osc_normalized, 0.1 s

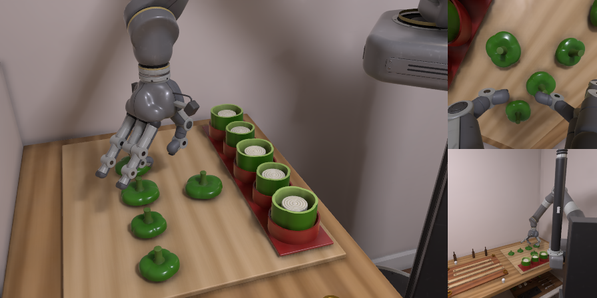R 516 346 86, 0 3 -100, 26 97 3, 46, tips 0 -36 158, 30 124 157, 0 33 160, -30 125 157. Base. Camera 62 1021 569, 36 -79 -50, -91 -41 -1

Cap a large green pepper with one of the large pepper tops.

[0.046, 0.091, -0.008, 0.000, 0.000, 0.000, 0.39, 0.000, 0.000, 0.000, 0.000, 0.000, 0.000, 0.000, 0.000, 0.000, 0.000, 0.000, 0.000, 0.000, 0.000, 0.000]
